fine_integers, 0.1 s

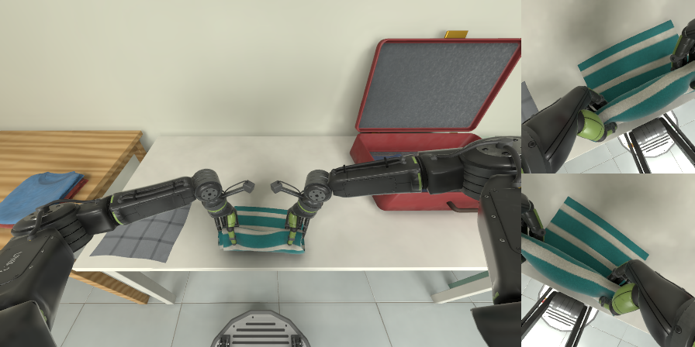R 362 -91 59, -63 20 -75, 76 0 -65, 15, tips 15 33 125, 21 63 125, 4 61 125, -13 57 121, -28 59 109. L 362 83 60, -64 -19 -75, -76 0 65, 14, tips 15 -33 124, 21 -63 125, 4 -62 125, -13 -58 122, -28 -60 109. Base. Head 0 46. Camera 103 0 625, 69 0 -72, 0 -100 0
36181,-9074,5876,-18146,-16780,4611,1460,1502,3256,12472,2066,6313,12515,406,6119,12536,-1292,5744,12143,-2803,5900,10922,36231,8325,5982,18098,-16879,-4745,1431,1540,-3338,12442,2095,-6319,12541,424,-6219,12491,-1260,-5846,12164,-2773,-6011,10941,0,0,0,7,8009

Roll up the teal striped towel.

36050,-9127,5577,-17348,-15757,5813,0,1505,3659,12359,2060,6158,12498,413,6054,12522,-1284,5720,12118,-2796,5894,10923,36149,8301,5734,17267,-15903,-5937,0,1533,-3740,12321,2090,-6110,12508,425,-6219,12574,-1256,-5796,12152,-2767,-6005,10942,2,1,0,7,7991
